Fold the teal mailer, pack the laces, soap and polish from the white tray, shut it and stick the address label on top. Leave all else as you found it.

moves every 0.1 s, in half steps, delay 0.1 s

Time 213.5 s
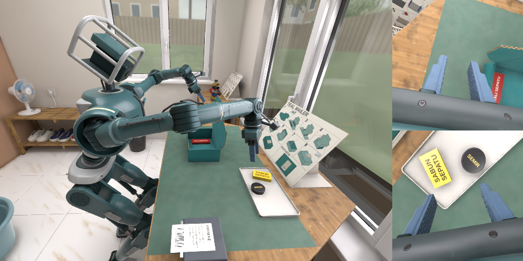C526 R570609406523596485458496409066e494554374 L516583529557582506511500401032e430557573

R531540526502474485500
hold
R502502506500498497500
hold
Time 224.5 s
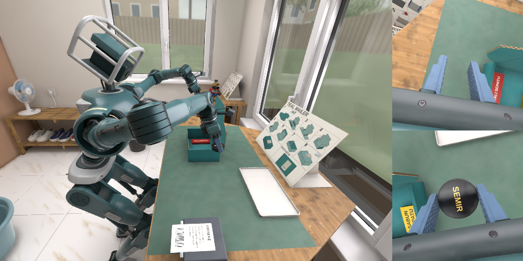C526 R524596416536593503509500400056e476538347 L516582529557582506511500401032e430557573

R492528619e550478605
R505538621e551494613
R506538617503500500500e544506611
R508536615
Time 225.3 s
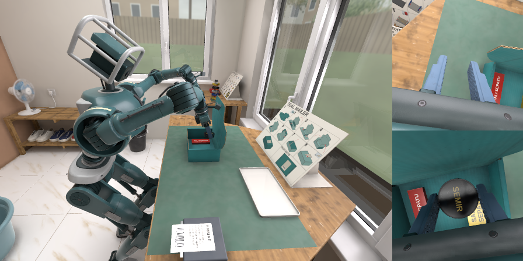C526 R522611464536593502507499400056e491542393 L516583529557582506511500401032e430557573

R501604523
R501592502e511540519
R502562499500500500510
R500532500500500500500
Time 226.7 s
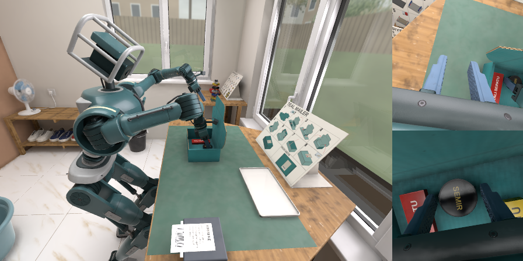C526 R523630469536593502507500400066e494549399 L516579529557582506511500401032e430554573

R500446500e499450498 L500446500e502452499
R500450500e499452498 L500448500e502454499
R500454500e499454498 L500454500e500456500
R499458498e500458497 L500458500e500458500
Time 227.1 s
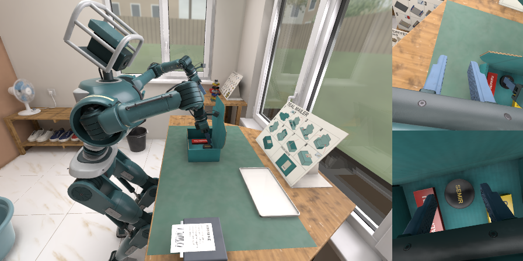C526 R523619469536593502507500400066e494538399 L516568529557582506511500401032e430544573

R500460500e502458499 L500460500e500460500
R500464500e501460502 L500464500e498458501
R500476500e503468503 L500476500e498466501
hold
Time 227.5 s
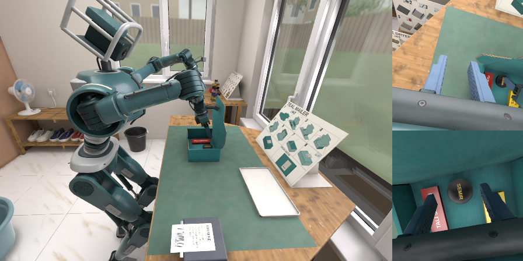C526 R523612469536593502507500400066e494532399 L516561529557582506511500401032e430537573

hold
hold
hold
hold
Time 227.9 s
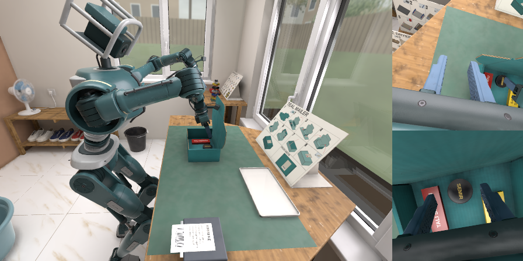C526 R523611469536593502507500400066e494530399 L516561529557582506511500401032e430535573

R489456467511526509474 L508508493488474508508
R480416435520552520500 L515520487476448518500
R477396419525564523500 L517524480472436522500
R474402422524564524500 L515522481473438521500
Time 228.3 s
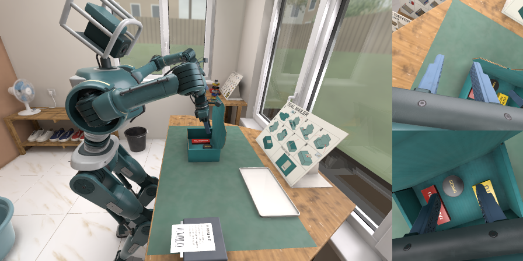C526 R520598458527596504477511403044e493523385 L518564526546588509540489409040e438533569

R474400425524564524500e467458399 L515524484470436521500e546486470
R478404426524562524500 L515522481470436521500
R492420424525568526500 L514522480470436521500
R509446425527570527500 L516522478473438521500
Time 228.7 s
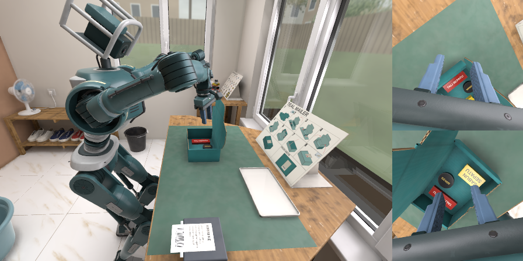C526 R516579442513598513434519427040e486517364 L522569523528596506578481440040e448531563

R533482431527572527500 L517522477473438521500
R550508438527572527500 L519520476470438521500
R559524440527572527500e486534448 L517522477470436521500
R561526442527570524500 L517520477472438519500
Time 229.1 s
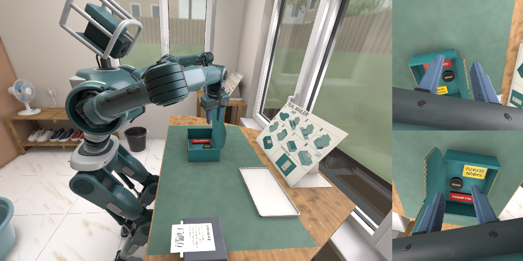C526 R525578428504596529404512474040e482523350 L525573518512599494598487485040e455533558

R556522448524562521500 L517518477473440518500
R545518458519550518500 L517518480473444518500e516508488
R527510476509528511500 L512512487484464512500
R509502492503510503500 L505504496494486505500
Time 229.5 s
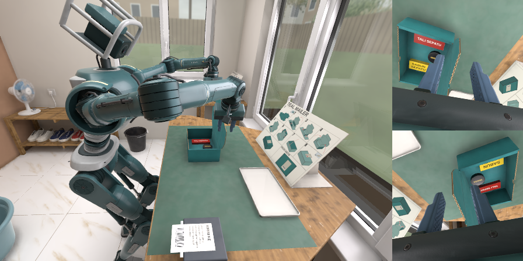C526 R535582419504591540401500510040e480529344 L529577514505598480597500523040e459534556

hold
hold
hold
L500500500
R501514507 L502516496
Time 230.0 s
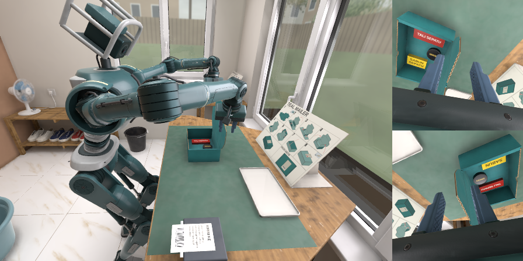C526 R535582419504591540401500511040e480529343 L529577514505598480597500524040e459535556

R505540517500498500500 L502544490
R507560526501498502494 L505564488500500500494
R505562527 L505564488
R501548523500500500480 L502550490500500500479
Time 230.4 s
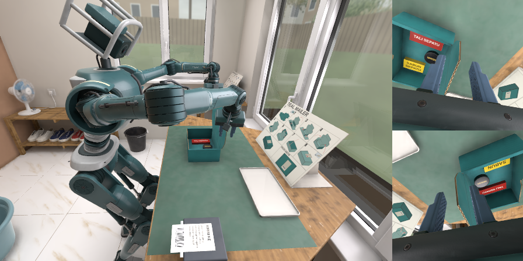C526 R536590423504591541401499510034e483531346 L529586512505598480597500524034e460538556

R499532514 L501534492
R501516507500500500475 L502518496500500500474
R500506503500500500500
hold
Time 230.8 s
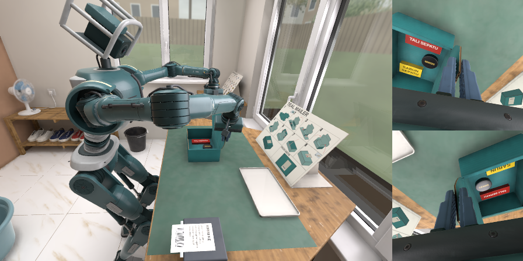C526 R536596426504591541401499510003e485534348 L530593510505598480597500524003e461541556

R500500500
R494500500500502500500 L493500501500496500500
R482500500500506500500 L483500499500492500500
R473500505500526500500e485474489 L476502494500474500500
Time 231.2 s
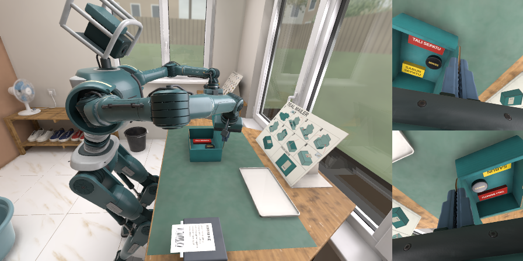C526 R535596426505591541401500512002e484534347 L528593510506598480596500526002e459541557

R471502512498556501500e483458496 L476502491500444500500
R474502522498576501500 L481502487501424502500
R481502530497582500500 L487504482501416502500
R488504535497580500500 L493504480501416502500e499478496
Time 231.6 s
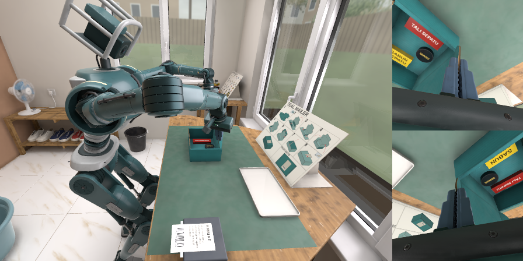C526 R529596430523591534417500556002e482524349 L524592508514598485573500568002e455539560

R494504542497580500500 L500504476501416502500
R501504547497582500500 L506504473500416500500
R511504549499578498500e528478595 L513506473502418499500
R518506548499572496500e528496593 L520506474500426497500
